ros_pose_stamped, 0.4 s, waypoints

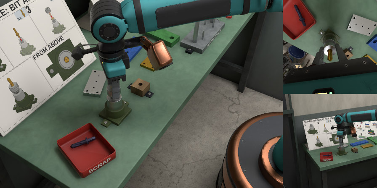R 699 -259 104, 0 0 -100, -18 -98 0, 37. Camera 968 392 779, -34 -62 -70, -88 48 0
pose: {position: {x: 0.6987, y: -0.2592, z: 0.1040}, orientation: {x: -0.996, y: 0.091, z: 0.001, w: 0.000}}
gripper: {position: 0.0371}

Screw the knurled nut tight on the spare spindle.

pose: {position: {x: 0.6988, y: -0.2583, z: 0.1051}, orientation: {x: -0.960, y: -0.281, z: 0.001, w: 0.001}}
gripper: {position: 0.0531}
